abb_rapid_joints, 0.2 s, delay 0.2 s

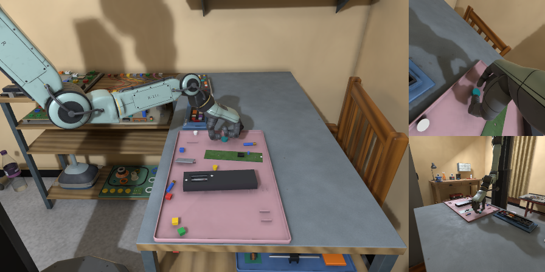R joints -19 17 75 -15 -58 26, 679 174 813, 1 0 -100, 100 -5 1, 14, tips 22 33 129, 23 80 131, 8 53 89, -14 48 79. Torso joints 725. Camera 433 -659 1359, 17 84 -52, 98 -22 -3
MoveAbsJ [-18.7,17.2,75.5,-15.4,-57.7,25.9], vmax, fine, tool0;
g_MoveTo 13.6;
Set_thumb [22.3,33.5,129.1];
Set_index [23.4,79.8,131.0];
Set_middle [8.2,52.6,89.2];
Set_ring [-13.8,48.5,79.3];
Set_torso [724.9];

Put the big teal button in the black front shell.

MoveAbsJ [-18.8,17.2,75.3,-15.4,-57.5,26.1], vmax, fine, tool0;
g_MoveTo 5.0;
Set_thumb [22.3,38.5,129.1];
Set_index [24.4,71.6,131.1];
Set_middle [8.2,52.6,89.4];
Set_ring [-13.8,48.5,79.4];
